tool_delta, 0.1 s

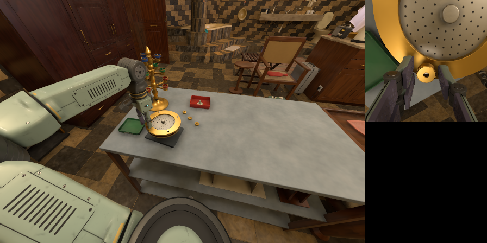R -169 405 415, 0 100 0, 68 0 -73, 33. Base. Head -3 44. Camera 524, 0 69 72, 100 0 0

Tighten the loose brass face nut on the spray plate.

R500500500500500494467 B500500500 E500500
